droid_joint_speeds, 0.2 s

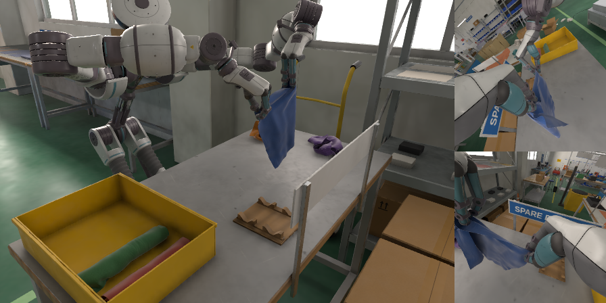R joints 145 45 -105 99 87 -52 65, 833 -94 1133, -1 38 -92, 100 2 0, 0, tips 22 48 154, 32 62 155, 6 60 153. L joints 123 31 -60 74 101 -87 -28, 833 82 1200, 0 0 -100, -27 96 0, 0, tips 22 -46 154, 33 -64 155, 5 -58 153. Torso joints 380. Base. Camera 1386 -961 1465, -56 71 -42, 78 62 1

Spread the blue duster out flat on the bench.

[0.10, -0.05, 0.05, -0.12, 0.15, -0.27, -0.35, 1.00, 0.000, 0.000, 0.000, 0.000, 0.000, 0.000, 0.000, 0.000, 0.000, -0.01, -0.11, 0.03, -0.15, 0.11, -0.16, -0.34, 1.00, 0.000, 0.000, 0.000, 0.000, 0.000, 0.000, 0.000, 0.000, 0.000, 0.000, 0.000, 0.000, 0.00]
